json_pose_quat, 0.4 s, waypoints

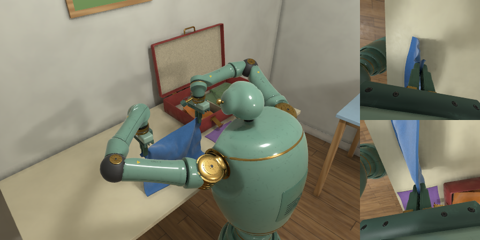R 442 -72 225, 0 -1 -100, 100 1 0, 3. L 436 274 225, 0 1 -100, 100 -7 0, 5. Base. Camera -373 741 1037, 63 -53 -57, -67 -74 -4
{"right": {"position": [0.442, -0.072, 0.225], "rotation": [0.003, 0.703, 0.712, -0.001], "gripper": 0.003}, "left": {"position": [0.436, 0.274, 0.225], "rotation": [0.002, -0.731, -0.682, -0.001], "gripper": 0.005}, "base": [0.000, 0.000, 0.000]}

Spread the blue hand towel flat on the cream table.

{"right": {"position": [0.490, -0.073, 0.180], "rotation": [0.008, 0.703, 0.711, 0.004], "gripper": 0.000}, "left": {"position": [0.485, 0.275, 0.180], "rotation": [-0.003, -0.730, -0.684, -0.007], "gripper": 0.000}}
